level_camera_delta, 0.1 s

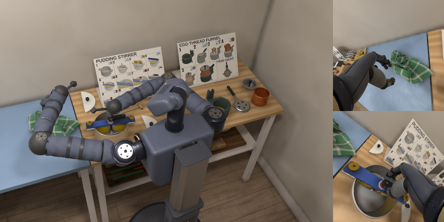R -222 1388 1263, 0 100 3, -25 -3 97, 18, tips 14 29 124, 24 62 125, 5 62 124, -10 43 56, -22 42 51. L -506 1318 1234, 0 100 0, 84 0 -55, 35, tips 15 -22 124, 24 -72 125, 6 -72 125, -10 -40 66, -21 -40 59. Base. Camera 1520, 4 72 69, 100 -6 0

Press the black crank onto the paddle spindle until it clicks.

R500495500499500499485t506537483i497481493m500484493r500500500l500500500 L499500501500500500501t500500500i500500500m500500500r500500500l500500500 B500500500
